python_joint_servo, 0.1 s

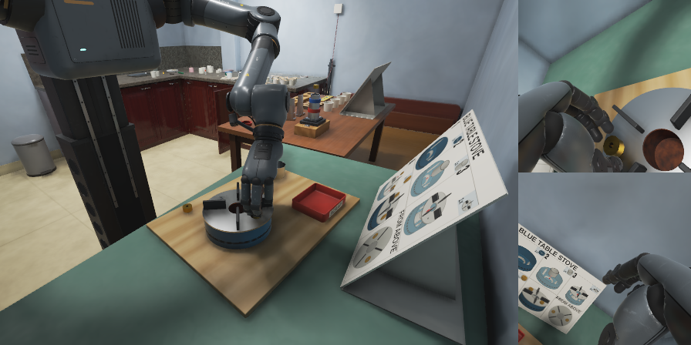R joints 111 35 -66 66 -103 90 -126, 598 69 557, 0 0 -100, 100 0 0, 96, tips 17 -13 122, 29 106 123, 6 107 125, -18 107 121. L joints 67 43 -91 95 71 -29 4, 557 -12 101, 0 2 -100, -38 93 2, 28, tips 17 -24 123, 26 -69 124, 6 -69 125, -13 -40 67. Torso joints 780. Camera 823 -386 424, -50 73 -47, 83 56 -1
right.servo_j([1.934, 0.617, -1.160, 1.157, -1.792, 1.563, -2.196])
right.gripper.move(0.096)
right.move_thumb(0.017, -0.013, 0.122)
right.move_index(0.029, 0.106, 0.123)
right.move_middle(0.006, 0.107, 0.125)
right.move_ring(-0.018, 0.107, 0.121)
left.servo_j([1.175, 0.750, -1.582, 1.665, 1.248, -0.513, 0.064])
left.gripper.move(0.028)
left.move_thumb(0.017, -0.024, 0.123)
left.move_index(0.026, -0.069, 0.124)
left.move_middle(0.006, -0.069, 0.125)
left.move_ring(-0.013, -0.040, 0.067)
torso.move(0.780)

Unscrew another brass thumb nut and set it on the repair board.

right.servo_j([1.935, 0.615, -1.160, 1.154, -1.792, 1.564, -2.197])
left.servo_j([1.191, 0.693, -1.494, 1.529, 1.705, -0.640, -0.573])
left.move_thumb(0.017, -0.025, 0.123)
left.move_index(0.025, -0.068, 0.124)
left.move_middle(0.006, -0.068, 0.125)
left.move_ring(-0.013, -0.040, 0.066)
